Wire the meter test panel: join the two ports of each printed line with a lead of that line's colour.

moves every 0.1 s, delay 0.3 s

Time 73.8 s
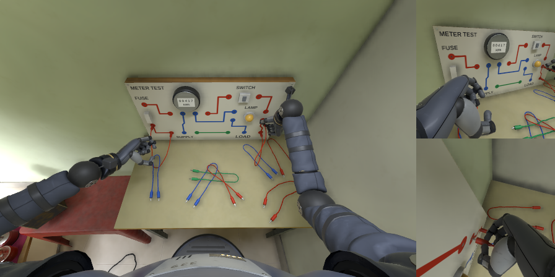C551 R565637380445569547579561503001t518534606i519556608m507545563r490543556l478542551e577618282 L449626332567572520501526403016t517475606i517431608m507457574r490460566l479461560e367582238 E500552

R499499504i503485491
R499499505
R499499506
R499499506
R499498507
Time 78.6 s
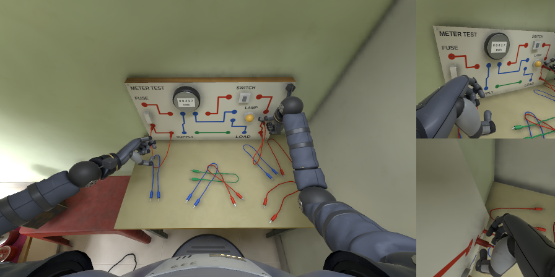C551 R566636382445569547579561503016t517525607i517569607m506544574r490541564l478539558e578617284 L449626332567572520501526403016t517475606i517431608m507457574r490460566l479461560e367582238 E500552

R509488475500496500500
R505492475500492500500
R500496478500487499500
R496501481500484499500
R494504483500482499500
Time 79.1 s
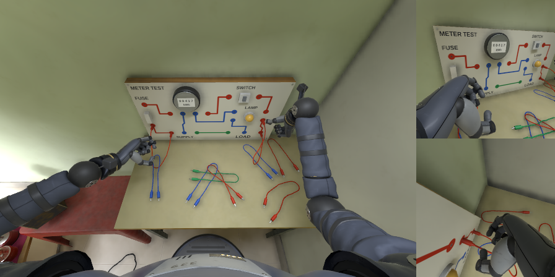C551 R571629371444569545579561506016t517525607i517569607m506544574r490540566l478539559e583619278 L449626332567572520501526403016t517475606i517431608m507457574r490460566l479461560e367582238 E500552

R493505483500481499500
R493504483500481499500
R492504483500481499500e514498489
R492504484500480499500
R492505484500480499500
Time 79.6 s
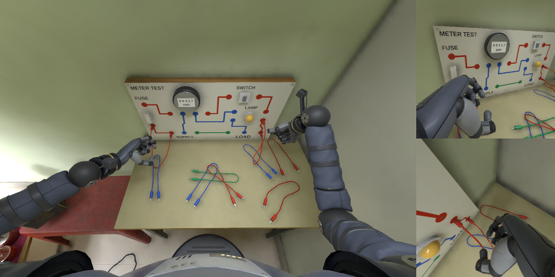C551 R568631360434571525575559531016t517525607i517569607m506544574r490540566l478539559e589620270 L449626332567572520501526403016t517475606i517431608m507457574r490460566l479461560e367582238 E500552

R492504484500481499500
R492504483500481499500
R492504483500481499500
R492504484500481499500
R492505484500481499500
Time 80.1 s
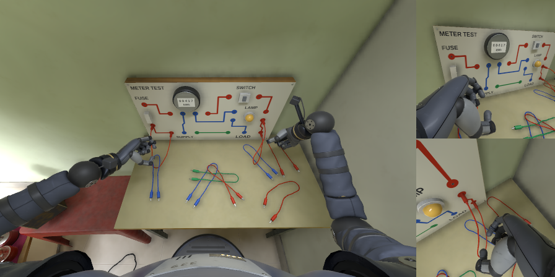C551 R564633351431572503562557554016t517525607i517569607m506544574r490540566l478539559e595619265 L449626332567572520501526403016t517475606i517431608m507457574r490460566l479461560e367582238 E500552

R492505484500481499500
R493504484500482499500
R492504484500481499500
R491504483500481499500
R492504483500481499500
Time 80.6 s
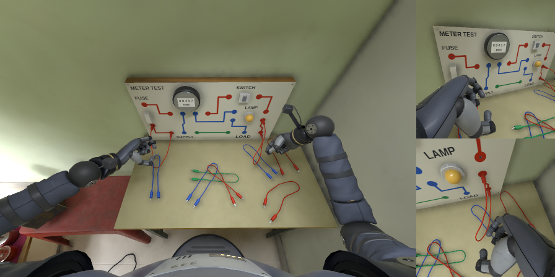C551 R559635340437574476538556574016t517525607i517569607m506544574r490540566l478539559e599618261 L449626332567572520501526403016t517475606i517431608m507457574r490460566l479461560e367582238 E500552

R492504483500481500500
R492504483500481500500
R491505484501481499500
R491506486501482500500
R492507489502482502500
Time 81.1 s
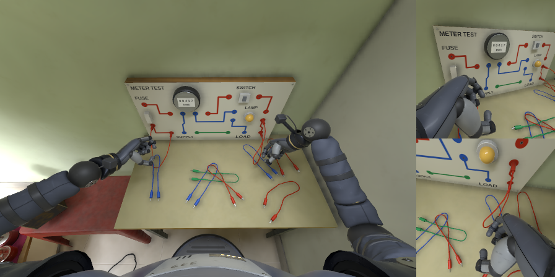C551 R555638330450575456510555583016t517525607i517569607m506544574r490540566l478539559e602616260 L449626332567572520501526403016t517475606i517431608m507457574r490460566l479461560e367582238 E500552

R492509491504482504500
R492510492505482505500
R492510493505483505500
R492510494504483505500
R492511494504482505500
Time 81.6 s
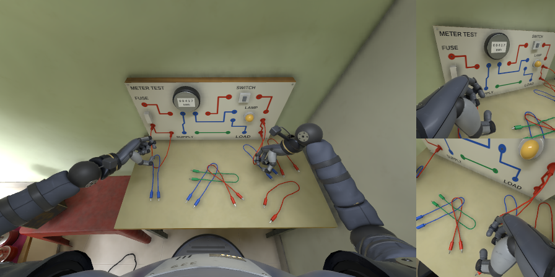C551 R551642323466576445479551583016t517525607i517569607m506544574r490540566l478539559e603616259 L449626332567572520501526403016t517475606i517431608m507457574r490460566l479461560e367582238 E500552

R491510494505482506500
R491510494505483506500
R492511493505483505500
R493510494505483505500
R492510494505483505500
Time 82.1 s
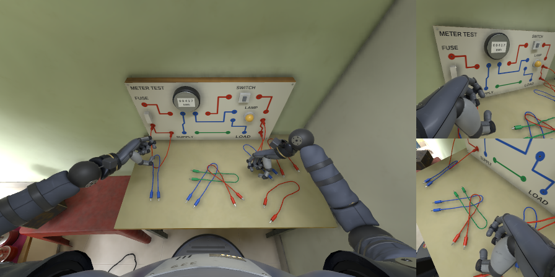C551 R547647320476578442450542576016t517525607i517569607m506544574r490540566l478539559e603617259 L449626332567572520501526403016t517475606i517431608m507457574r490460566l479461560e367582238 E500552

R492509494505482505500
R492507493505482505500
R493505494504483506500
R493504494504483506500
R493502495505482505500
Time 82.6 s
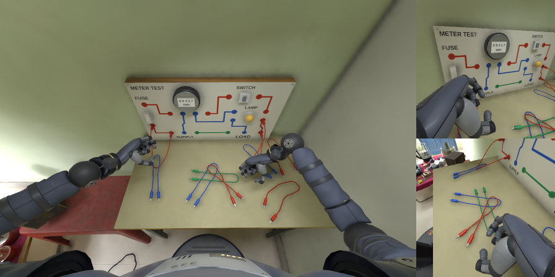C551 R543653316489582443422528555016t517525607i517569607m506544574r490540566l478539559e601618260 L449626332567572520501526403016t517475606i517431608m507457574r490460566l479461560e367582238 E500552

R493502495505482505500
R494503494505483505500
R493503494504483505500
R493503494504482506500
R492507493505482506500
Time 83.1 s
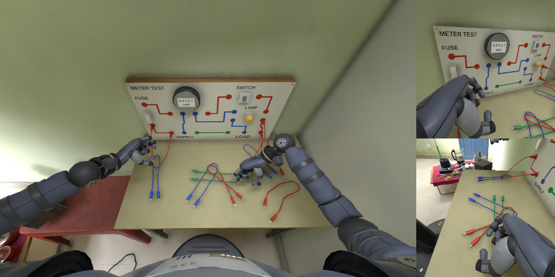C551 R540655313499586449405515528016t517525607i517569607m506544574r490540566l478539559e598618263 L449626332567572520501526403016t517475606i517431608m507457574r490460566l479461560e367582238 E500552

R492512493505483505500
R491520492504483505500
R490524491504484505500
R492521493503489503500
R495514496502493502500
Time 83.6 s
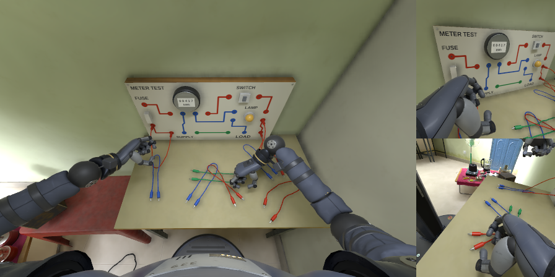C551 R536660310506590457400504496016t517525607i517569607m506544574r490540566l478539559e595619266 L449626332567572520501526403016t517475606i517431608m507457574r490460566l479461560e367582238 E500552

R498507498
hold
hold
hold
R501503501
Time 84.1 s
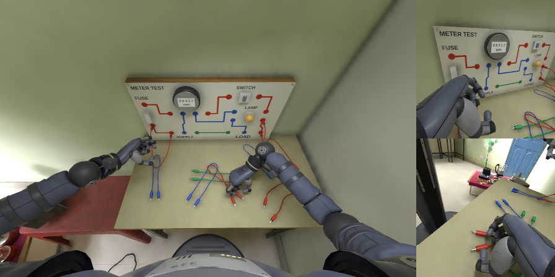C551 R533668307508592461402500480016t517525607i517569607m506544574r490540566l478539559e592621267 L449626332567572520501526403016t517475606i517431608m507457574r490460566l479461560e367582238 E500552

R501506501
R500505501
R500502500
hold
hold
R500507500501499500500t500505500i500495501
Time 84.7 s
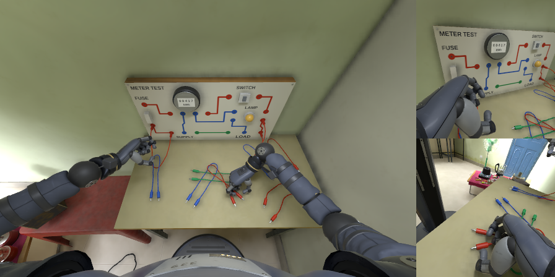C551 R533670308508592461402500481016t517525607i517569607m506544574r490540566l478539559e591621267 L449626332567572520501526403016t517475606i517431608m507457574r490460566l479461560e367582238 E500552

R500514500
R500513499i500495500
R499509499i501494500
Ri501494500
Rt501502500
R501502499t501500499i500499499
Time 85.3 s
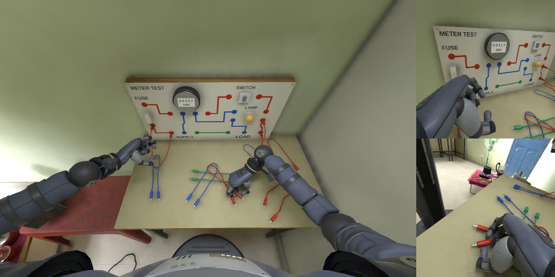C551 R533674307508592462402500480010t517529607i517565608m506544574r490540566l478539559e590621266 L449626332567572520501526403016t517475606i517431608m507457574r490460566l479461560e367582238 E500552

R501502499t501503499i501496498m500500499r500500499
Rt501506498i501493497m500500497r500500497l501500497
Rt500508497i501492496
Rt500507497i501492497m500500497r500500497
Rt500507497m500500497r500500497l501501497
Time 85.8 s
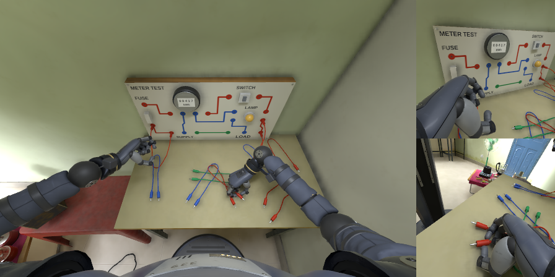C551 R533675307508592462402500480006t517531606i518560608m506544574r490540566l478539559e590622266 L449626332567572520501526403016t517475606i517431608m507457574r490460566l479461560e367582238 E500552

Rm500500497
Rt500507497i501493497m500500497r500500497
Ri501492497m500500497r500500497l500500498
Rm500500497l500500498
R500500500
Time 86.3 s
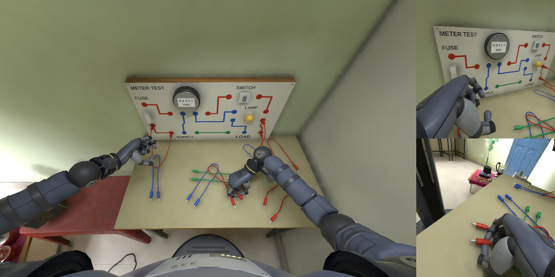C551 R533675307508592462402500480002t518534606i519557607m506544569r491540561l479540555e590622266 L449626332567572520501526403016t517475606i517431608m507457574r490460566l479461560e367582238 E500552

R500499500t501508496m500501497r499501499l500501498
R500495500499501500500
R500488501499502500500
R499481502498505501500i502491496r500501499l500501499
R497473504495508501500
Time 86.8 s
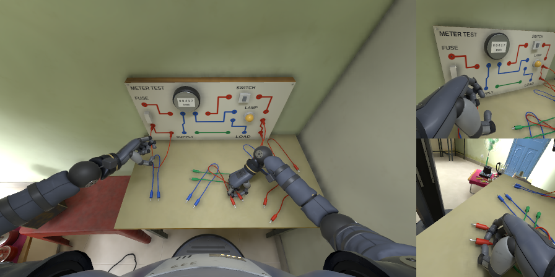C551 R533675307508592462402500480001t518534606i518557608m506544565r491540558l479540552e590621266 L449626332567572520501526403016t517475606i517431608m507457574r490460566l479461560e367582238 E500552

R495467507494511501500e499500502
R491463513493513501500t500508496r500502499
R487461516492515501500
R484459520491515501500
R483459522491516501500
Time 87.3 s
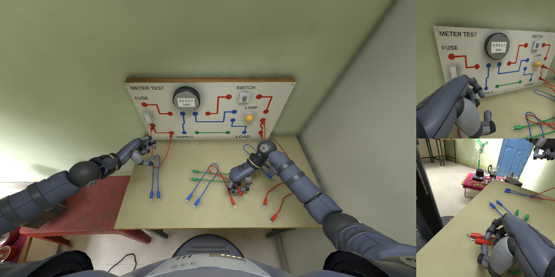C551 R532665308503590457401499489002t519534606i519557608m506545563r490541557l478542551e591621267 L449626332567572520501526403016t517475606i517431608m507457574r490460566l479461560e367582238 E500552

R482458522491516501500
R483459521492516501500
R484460519492516502500
R486462517491516502500
R487464516491516501500
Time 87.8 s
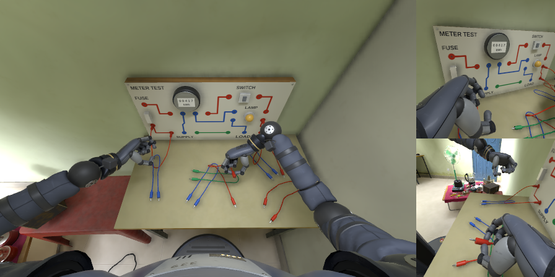C551 R522641319486582444402498521002t519534606i519556608m506545563r490543556l478542551e587619274 L449626332567572520501526403016t517475606i517431608m507457574r490460566l479461560e367582238 E500552

R487464516492516501500
R487464516492516502500
R486464516491517502500
R486464515491517501500
R487465515491516501500
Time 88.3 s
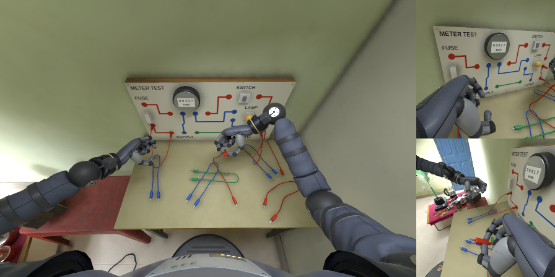C551 R513619328466572439413501549002t519534606i519556608m506545563r490543556l478542551e582617282 L449626332567572520501526403016t517475606i517431608m507457574r490460566l479461560e367582238 E500552

R487465515492516501500
R487464515492516501500e488493513
R487464515491516502500
R486464514491516502500
R486464514492517501500
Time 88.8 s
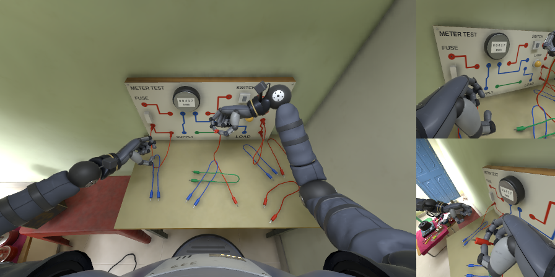C551 R505599337446561442432509573002t519534606i519556608m506545563r490543556l478542551e578613289 L449626332567572520501526403016t517475606i517431608m507457574r490460566l479461560e367582238 E500552

R486464515492517501500e494484518
R487464515491516501500e501478519
R487465514491516502500e499477519
R487467513492515502500e495479517
R489471511493513501500e497480515
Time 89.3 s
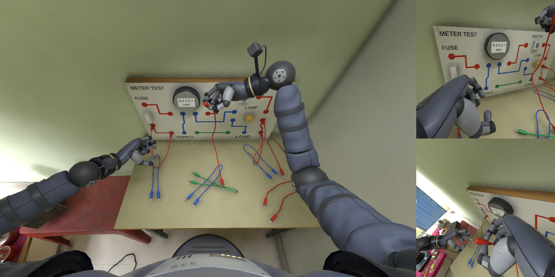C551 R497579346428551453457521588002t519534606i519556608m506545563r490543556l478542551e573606297 L449626332567572520501526403016t517475606i517431608m507457574r490460566l479461560e367582238 E500552

R492479507495509501500e502483511
R496489504498505501500e504489506
R499496502499502500500
hold
hold
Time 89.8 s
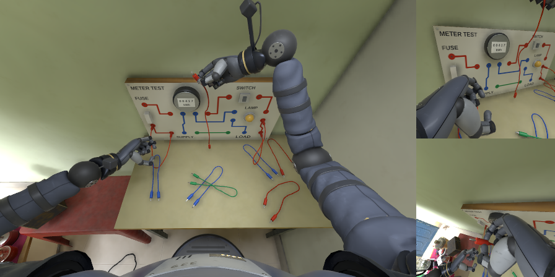C551 R491564352417544465478532592002t519534606i519556608m506545563r490543556l478542551e572595306 L449626332567572520501526403016t517475606i517431608m507457574r490460566l479461560e367583238 E500552

hold
hold
hold
hold
hold
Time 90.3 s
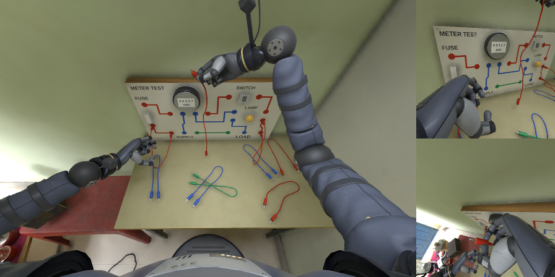C551 R490562353416543466480533592002t519534606i519556608m506545563r490543556l478542551e573594307 L449626332567572520501526403016t517475606i517431608m507457574r490460566l479461560e367583238 E500552

hold
hold
hold
hold
hold
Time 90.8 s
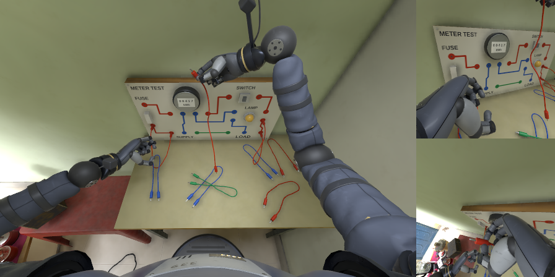C551 R490562353416543466480533592002t519534606i519556608m506545563r490543556l478542551e572594307 L449626332567572520501526403016t517475606i517431608m507457574r490460566l479461560e367583238 E500552

hold
hold
hold
hold
Rt501508496
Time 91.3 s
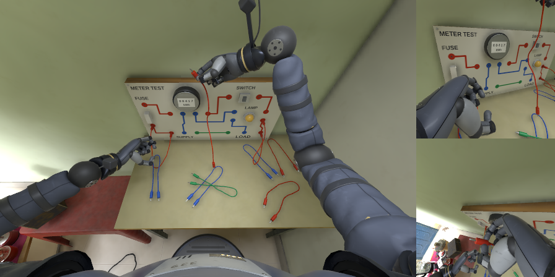C551 R490562353416543466480533592002t519534606i519556608m506545563r490543556l478542551e572594307 L449626332567572520501526403016t517475606i517431608m507457574r490460566l479461560e367583238 E500552

hold
hold
hold
hold
hold
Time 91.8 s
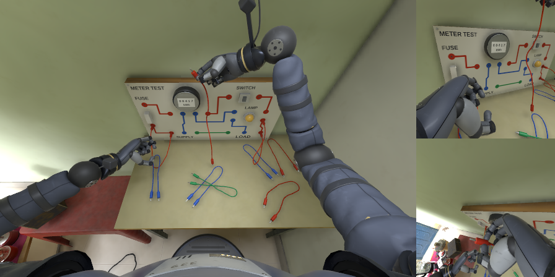C551 R490562353416543466480533592002t519534606i519556608m506545563r490543556l478542551e572594307 L449626332567572520501526403016t517475606i517431608m507457574r490460566l479461560e367583238 E500552

hold
hold
hold
hold
hold
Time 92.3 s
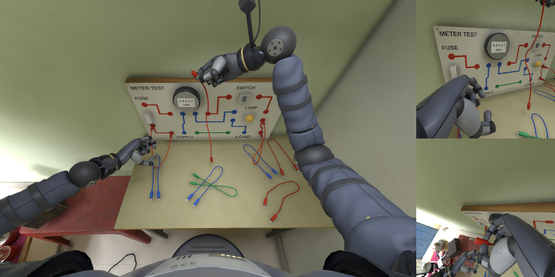C551 R490562353416543466480533592002t519534606i519556608m506545563r490543556l478542551e572594307 L449626332567572520501526403016t517475606i517431608m507457574r490460566l479461560e367583238 E500552

hold
hold
hold
hold
hold
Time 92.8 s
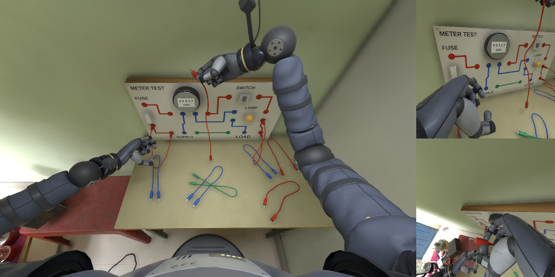C551 R490562353416543466480533592002t519534606i519556608m506545563r490543556l478542551e572594307 L449626332567572520501526403016t517475606i517431608m507457574r490460566l479461560e367583238 E500552

hold
hold
hold
hold
hold
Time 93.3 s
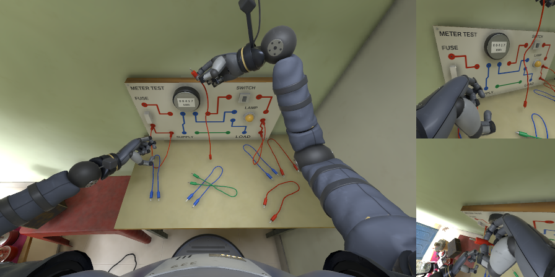C551 R490562353416543466480533592002t519534606i519556608m506545563r490543556l478542551e572594307 L449626332567572520501526403016t517475606i517431608m507457574r490460566l479461560e367583238 E500552

hold
hold
hold
hold
hold
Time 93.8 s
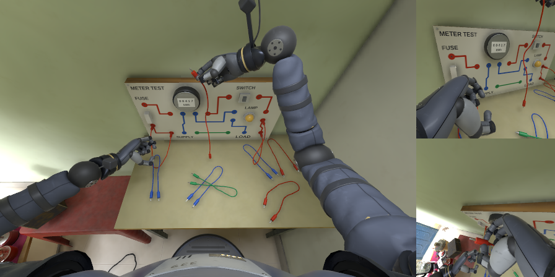C551 R490562353416543466480533592002t519534606i519556608m506545563r490543556l478542551e572594307 L449626332567572520501526403016t517475606i517431608m507457574r490460566l479461560e367583238 E500552

hold
hold
hold
hold
hold
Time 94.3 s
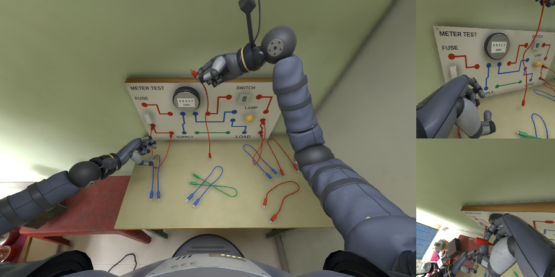C551 R490562353416543466480533592002t519534606i519556608m506545563r490543556l478542551e572594307 L449626332567572520501526403016t517475606i517431608m507457574r490460566l479461560e367583238 E500552

hold
hold
hold
R504503500499502500500
R510508501497505500500
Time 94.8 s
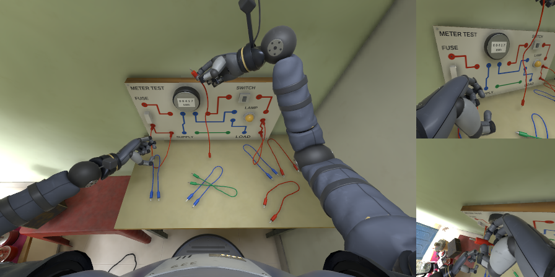C551 R490562353416543466480533592002t519534606i519556608m506545563r490543556l478542551e572594307 L449626332567572520501526403016t517475606i517431608m507457574r490460566l479461560e367583238 E500552

R518515502493509500500
R524520503491512500500
R528523503490514500500
R529525503489515500500
R529526503488515500500
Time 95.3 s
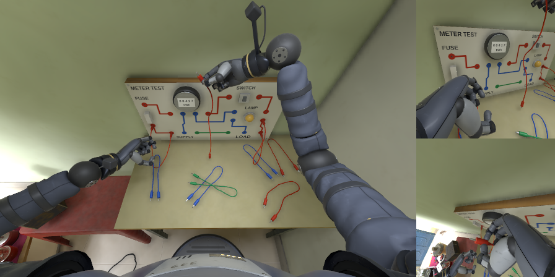C551 R494566354414542470487538591002t519534606i519556608m506545563r490543556l478542551e576596304 L449626332567572520501526403016t517475606i517431608m507457574r490460566l479461560e367583238 E500552

R529526504488515500500
R529525504489515499500
R529525503489514499500
R528525503488515500500
R528525503488515500500
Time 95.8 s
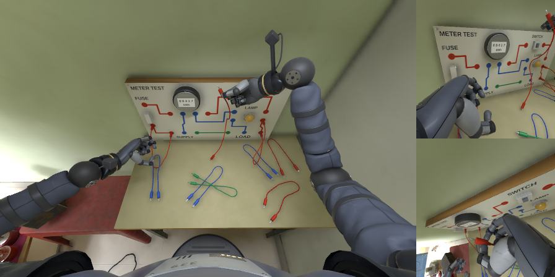C551 R509579356408537487512557582002t519534606i519556608m506545563r490543556l478542551e585604295 L449626332567572520501526403016t517475606i517431608m507457574r490460566l479461560e367583238 E500552

R528525504489515500500
R528525504489515499500
R529525503489515499500
R528525503489515500500
R528524504489515500500
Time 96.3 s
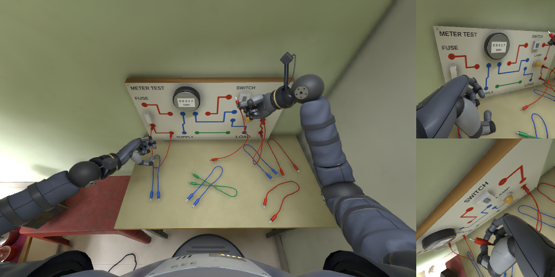C551 R526594360407537508534573559002t519534606i519556608m506545563r490543556l478542551e592608286 L449626332567572520501526403016t517475606i517431608m507457574r490460566l479461560e367583238 E500552

R528524504488515500500
R528525503488515500500
R528524504489515499500
R527524504489515499500
R527524505489515500500
